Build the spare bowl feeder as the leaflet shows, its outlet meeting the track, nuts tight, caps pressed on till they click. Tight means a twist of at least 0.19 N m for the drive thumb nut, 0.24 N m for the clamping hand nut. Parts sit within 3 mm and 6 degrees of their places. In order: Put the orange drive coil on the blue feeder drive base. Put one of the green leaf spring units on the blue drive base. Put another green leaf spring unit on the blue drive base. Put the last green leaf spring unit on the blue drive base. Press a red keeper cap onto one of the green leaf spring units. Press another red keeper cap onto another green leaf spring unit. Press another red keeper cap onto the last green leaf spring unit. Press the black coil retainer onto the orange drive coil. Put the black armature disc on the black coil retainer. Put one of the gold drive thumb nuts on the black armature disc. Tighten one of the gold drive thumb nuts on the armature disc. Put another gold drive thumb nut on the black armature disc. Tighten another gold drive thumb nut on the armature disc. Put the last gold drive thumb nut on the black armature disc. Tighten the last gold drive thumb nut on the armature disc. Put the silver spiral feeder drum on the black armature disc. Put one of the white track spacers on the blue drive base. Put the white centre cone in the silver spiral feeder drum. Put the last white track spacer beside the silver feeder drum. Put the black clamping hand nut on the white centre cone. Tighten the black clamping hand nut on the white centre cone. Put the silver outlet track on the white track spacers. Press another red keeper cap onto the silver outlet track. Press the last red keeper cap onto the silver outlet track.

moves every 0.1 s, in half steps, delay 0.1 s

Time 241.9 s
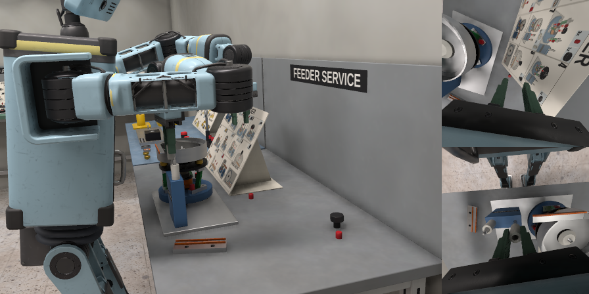C515 R461575529500600500458500591021e506526467 L512569583500600500591500541031e453504631

R500512500
R500510500
R500512500
R500512500
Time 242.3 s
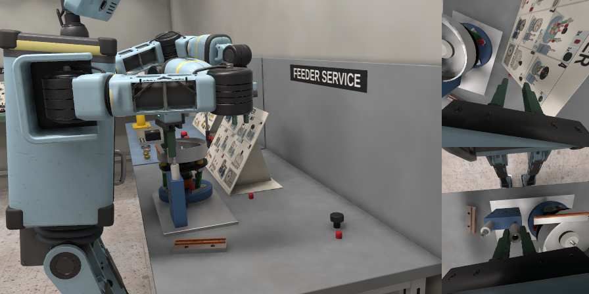C515 R461578529500600500458500591021e506528466 L512569583500600500591500541031e453504631

R500512500
R501510502
R501512502
R500512500
